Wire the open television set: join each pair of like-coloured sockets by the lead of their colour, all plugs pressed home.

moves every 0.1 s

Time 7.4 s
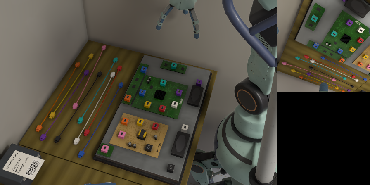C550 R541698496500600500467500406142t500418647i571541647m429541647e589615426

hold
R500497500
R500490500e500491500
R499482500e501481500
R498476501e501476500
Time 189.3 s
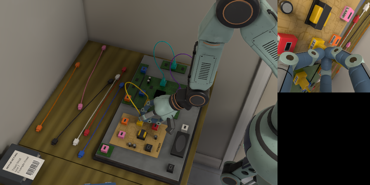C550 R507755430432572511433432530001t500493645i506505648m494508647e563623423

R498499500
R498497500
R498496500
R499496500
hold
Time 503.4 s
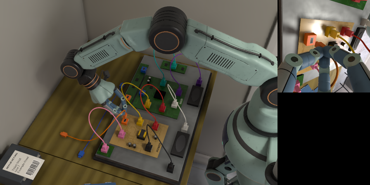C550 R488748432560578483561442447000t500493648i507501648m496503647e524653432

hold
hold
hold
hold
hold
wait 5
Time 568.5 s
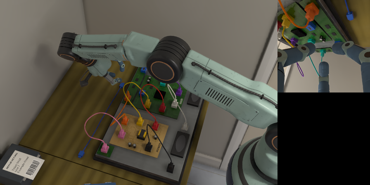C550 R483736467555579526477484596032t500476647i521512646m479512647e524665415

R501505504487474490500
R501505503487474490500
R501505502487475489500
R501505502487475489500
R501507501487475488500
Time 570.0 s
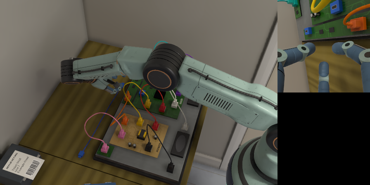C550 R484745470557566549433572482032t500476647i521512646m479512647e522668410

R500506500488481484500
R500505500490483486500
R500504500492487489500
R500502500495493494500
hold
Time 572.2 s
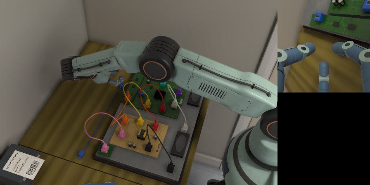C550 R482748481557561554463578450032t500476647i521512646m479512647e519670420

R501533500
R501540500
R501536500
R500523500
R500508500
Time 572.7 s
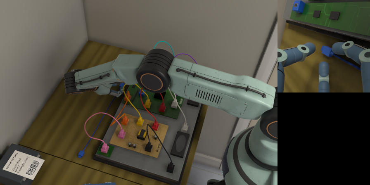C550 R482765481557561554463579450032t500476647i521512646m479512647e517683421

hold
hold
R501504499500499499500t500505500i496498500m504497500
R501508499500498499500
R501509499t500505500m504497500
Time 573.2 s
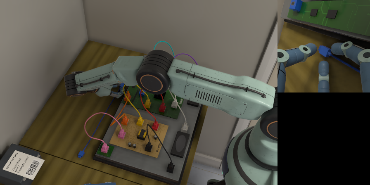C550 R483767481557561555464579450026t500480647i518511646m482510647e517684420

R501508500t500505500i496498500m505498500
R500507500t500505500m505498500
R500506500t500505500i496498500m504499500
R500505500t500505500i496498500m504500501
R500505500t500505500m504501501
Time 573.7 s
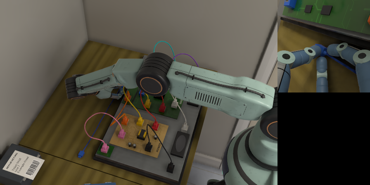C550 R482770481557561556465579450011t500487647i514506646m488503645e517686420

R501505500t500505500i496500501m504502501
Rt500505500i496500501m505502501
R501504501t500500499i496501501m500505501
Rt500500499i495500500
Ri494500500
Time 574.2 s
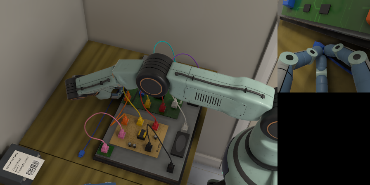C550 R482770480557561556465579450005t500489647i510502647m491500645e517687420

R501502501i494500500
R501500501499500500500i494500500
R501497501i494499500
R500493501i494498499
R500490500t500503499i495498497m503501499
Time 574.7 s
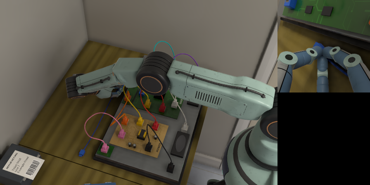C550 R483769481556561555465578449003t500489647i505503648m489504647e517685420

R500485500t500508497i490494493m510496495
R500483500t500513494i484491489m516492491
R500489500t500510495i487492491m513494493
R500497500t500505498i492495495m506498497
Ri491495495m507497497
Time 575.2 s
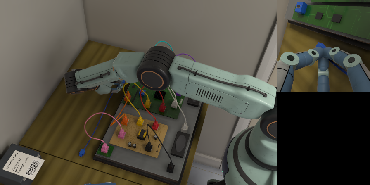C550 R483763481557561555465578449000t500492646i504502647m493503645e517679420

Rt500506497i490494494m508496496
Rt500508496i488493493m509495495
Rt500509495i487492491m510495494
R499499502500500501500i486492491m511494493
R495492511498503507500t500510495i485491490m513494493
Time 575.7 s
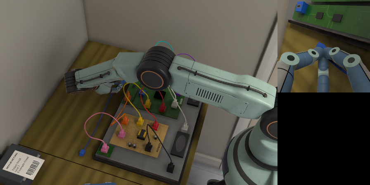C550 R482763481556562555464578449000t500492646i504502647m493503646e517679420

R490486523495506514500t500511494i484491489m514493492
R486486534491508521500i483490488m514493491
R482489541489509525500t500512493i482490487m515492490
R480489546490509528500
R479490547491508529500
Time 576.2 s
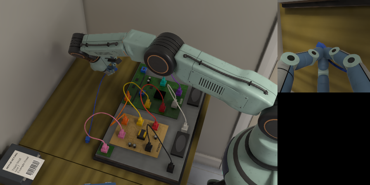C550 R473757499534587537431550447000t500492646i504502647m493503646e524677434

R481487549492507530500
R486483549493506530500
R501471540492507527500
R518461526489508522500
R532459506487509518500
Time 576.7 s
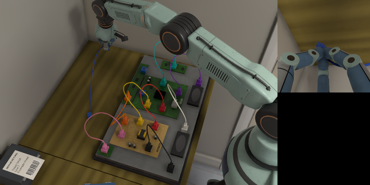C550 R470744520491598519411501454000t500492646i504502647m493503646e538667449

R540464490486509515500
R544467480487511515500
R546469475488514515500
R548473471489516514500
R549479470489518513500
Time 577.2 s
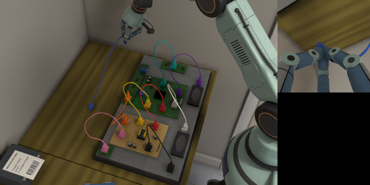C550 R492726510465594503408466479000t500492646i504502647m493503646e560630444

R547496471490520511500
R542516474490520508500
R528537483490519506500
R514549491491517504500
R506549496493514502500
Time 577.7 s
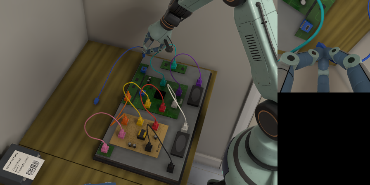C550 R510737499451587503414452519000t500492646i504502647m493503646e569622441

R503538498496509500500
R501521499498504500500
hold
R500500500
hold
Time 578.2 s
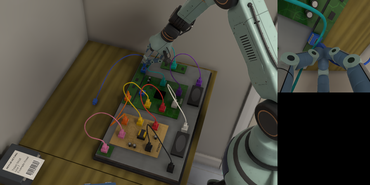C550 R511747499451587503417452528000t500492646i504502647m493503646e567627445

R500500500
hold
hold
hold
hold
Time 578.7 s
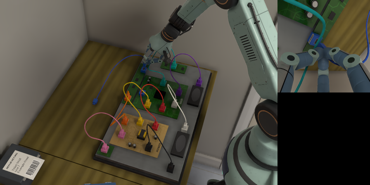C550 R511747499451587503417452528000t500492646i504502647m493503646e567627445

hold
hold
hold
hold
hold
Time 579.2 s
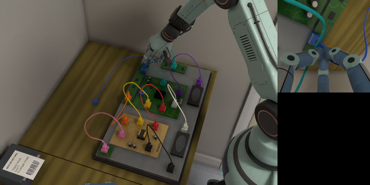C550 R511747499451587503417452528000t500492646i504502647m493503646e567627445

hold
hold
R498504500501501500500
R497507501502502500500
R498507501502502499500
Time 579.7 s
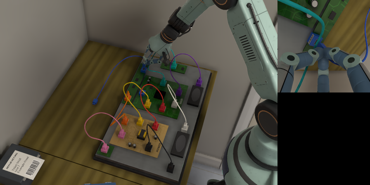C550 R510749499451587505417452528000t500492646i504502647m493503646e566627446

R499506500
R500505499
R501504500
R501504500
R501505500
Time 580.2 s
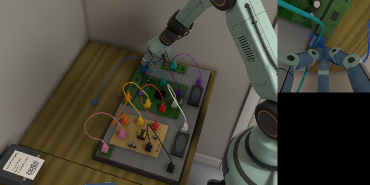C550 R510751499452587506417452529000t500493646i504502647m493503646e565629446

R501507500
R502509500
R502511500
R501514500
R501515500
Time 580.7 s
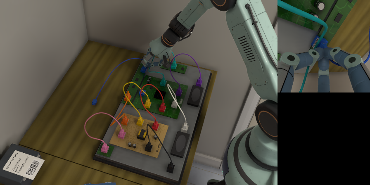C550 R511753499451587507417451528000t500493645i505503647m493504646e565629447

R501516500
R500515500
hold
hold
R498516501
R499517502
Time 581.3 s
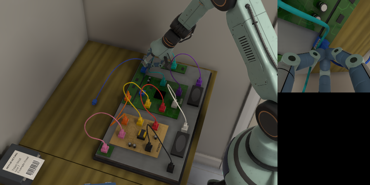C550 R512753499450586507418450528000t500495645i505506647m493506646e565630448

R499518502499500498500t500509495
R499519502
hold
hold
hold
R498520503
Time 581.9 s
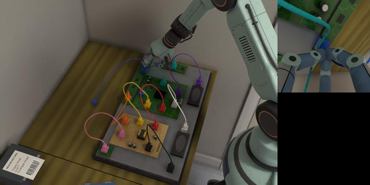C550 R512753499449586507418450528000t500496644i506507647m494507646e566630448

R499521505
R499522505
R499523504
hold
R499522504
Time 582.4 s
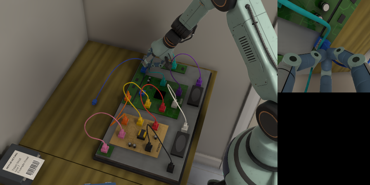C550 R512754499449586506418449527000t500497644i507508647m495509646e566631449

hold
hold
R497522505
R495522505
R495522505
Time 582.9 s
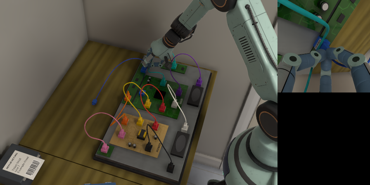C550 R512754500449586506418450528000t500497644i507507647m495508645e566631449

hold
hold
R495522505
R494522505
hold
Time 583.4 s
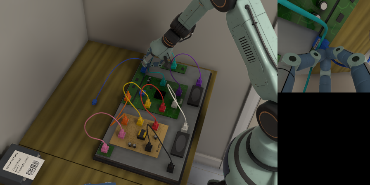C550 R511754500450586506418450528000t500496644i507506646m495507645e565631449

hold
hold
R494516505
R492510505
R493504503
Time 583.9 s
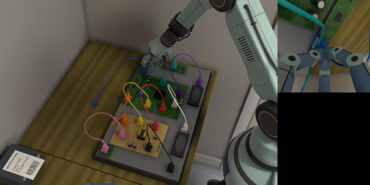C550 R510753500451587505417451528000t500494645i506503646m494504645e565631448

R496499500
R498498499
R500498499
R500498499
Ri482490488
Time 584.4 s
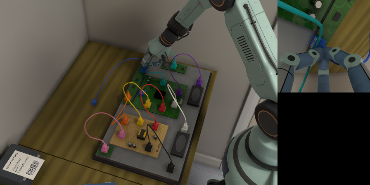C550 R510753500452587506417452529000t500493646i505502647m494503646e565630447

Rt500507497i487493493m509495495
Rt500504498i491495495m505497497
Ri490494494m506497496
Rt500507497i488494493m508496495
Rt500508496i487493492m509496495
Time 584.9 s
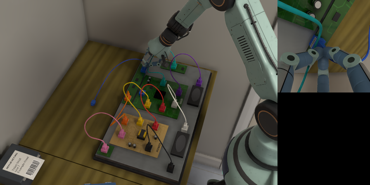C550 R510752500452587506417452528000t500492646i505502648m493503646e565629447

Rt500509496i486493491m510495494
Rt500510495i485492490m511495493
Rm512494493
Rt500506496i490495493m508497495
Rt500499499i500500497m500501499
Rt500494500i506504498m495504500
Ri507505499m495504501
Ri506505500m495505501
R501500500i503502501m496504501
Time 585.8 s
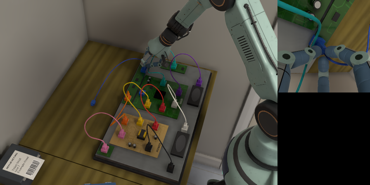C550 R510752499452587506417452528008t500487646i510506646m489506646e565629447

R501498500m499501501
R500495500
R500490500m501499500
R500485500
R501481499
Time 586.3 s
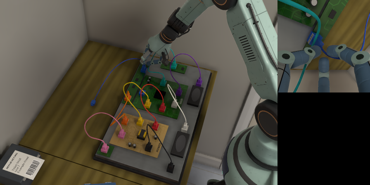C550 R510748500452587506417452528012t500487646i512507647m488507647e566627445

R500477500
R500475500
R500474500
R500476500
R499479500
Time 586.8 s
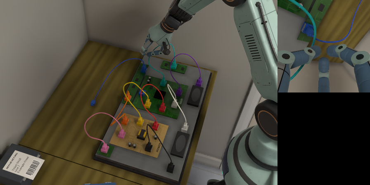C550 R510734499452587506417452528012t500487646i512507647m488507647e570620439

R499488500
R500496500
hold
hold
R493487494494507503500t500493500i505503500m495503500
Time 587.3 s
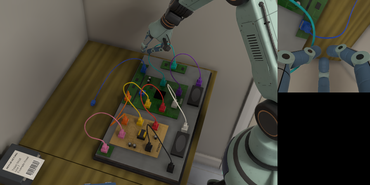C550 R510731499452587506417452530012t500486646i512507647m488507647e570618437

R485475487487514506500t500490500i508505500m492504500
R475483476480516505500m492504500
R466499468475516502500i505503500
R462510465473515500500
R462513466473514498500
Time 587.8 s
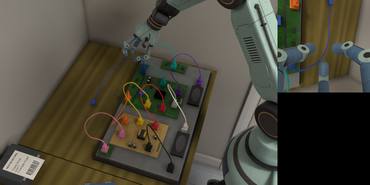C550 R494727483447584485434471569031t500477646i520512647m480512647e566619435

R463515465472514496500
R463516465472514495500
R462518465473514492500
R462519465473513490500
R461519464474512489500
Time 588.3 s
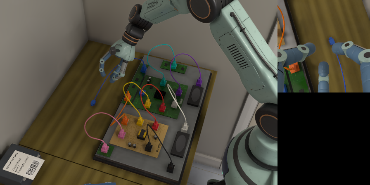C550 R473736462453577456454521586031t500477646i520512647m479512647e552633439

R461520464475512487500
R460522463475512485500
R460525464476511484500
R463530466478510482500
R468534471480510482500
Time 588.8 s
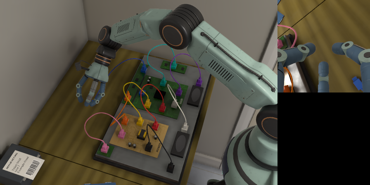C550 R453749442465565433485567573031t500477646i520512647m479512647e534657440

R478534481484510484500
R489530491488508487500
R496518497494505493500
R499507499498502498500
hold
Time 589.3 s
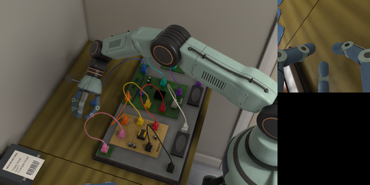C550 R449760437469561427504578563031t500477646i520512647m479512647e528676440

hold
R500500501
B500496500
B500490500
B500482500
B500475499
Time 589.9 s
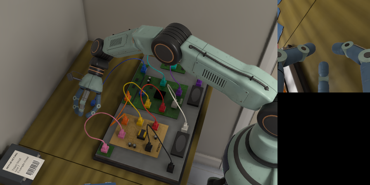C550 R450760441469561427503578563031t500477646i520512647m479512647e530676444

B500470499
B500468500
B500468500
B500469499
B500471499
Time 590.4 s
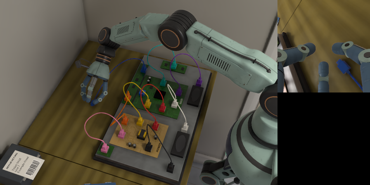C550 R456760458469561427504578563031t500477646i520512647m479512647e535676461

B500475500
B500482500
B500489500
hold
hold
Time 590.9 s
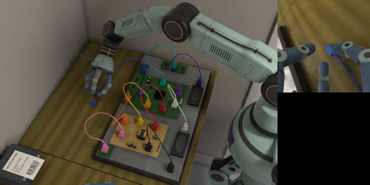C550 R458760466469560427504578563031t500477646i520512647m479512647e538676469

R500502499 B500500500
R500510498
R499517498
R499513498
hold
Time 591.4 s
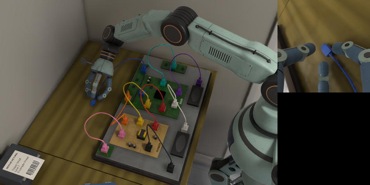C550 R458765465469561427504578563031t500477646i520512647m479512647e538680469

R500500499
hold
Rt500504500i496497500m505498500
R500504501501499501500
R501509501t500504500i496498500m505497500
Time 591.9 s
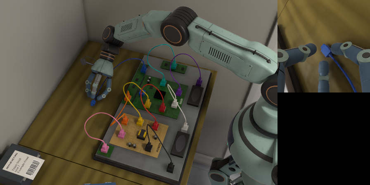C550 R458765465469561427503578563027t500478646i519511647m481511647e537680469

R501510501500499500500t500504500i495498500m505497500
R500508501t500504500i496498500m505497500
R500507500t500504500i496497500m505498500
R500507499t500504500i496497500m505499500
R499506499t500504501i496497500m504500501
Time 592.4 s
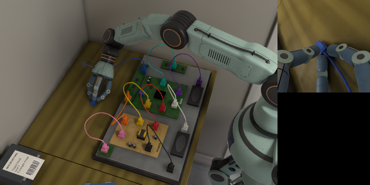C550 R459769466470561427502577563010t500485646i512507647m490502645e537684469

R499506499t500504500i495498500m504501501
R499505499t500505500i495498500m504502501
R499505499t500506500i495499500m505502501
Rt500504500i494499500m505502501
Rt500501499i494499500m501505501
